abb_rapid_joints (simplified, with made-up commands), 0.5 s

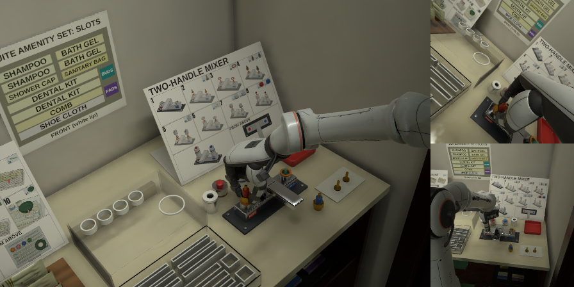R joints 2 5 120 14 24 -34, 614 27 86, -1 0 -100, 99 17 -1, 9, tips 21 45 176, 22 87 178, 9 64 89, -14 61 80, -31 59 72. Torso joints 408. Base. Camera -11 595 964, 61 -47 -64, -64 -76 -6
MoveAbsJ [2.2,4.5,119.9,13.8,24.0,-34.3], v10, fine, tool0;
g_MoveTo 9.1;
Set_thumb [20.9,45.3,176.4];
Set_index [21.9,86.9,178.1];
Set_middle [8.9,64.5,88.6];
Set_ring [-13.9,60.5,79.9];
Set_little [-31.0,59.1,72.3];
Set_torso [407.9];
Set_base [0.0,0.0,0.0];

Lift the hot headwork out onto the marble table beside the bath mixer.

MoveAbsJ [5.4,6.0,117.6,27.9,31.4,-62.1], v150, fine, tool0;
g_MoveTo 0.0;
Set_thumb [22.7,65.3,170.6];
Set_index [24.8,67.5,171.7];
Set_middle [8.7,64.5,88.5];
Set_ring [-13.9,60.1,80.3];
Set_little [-30.3,58.6,72.8];
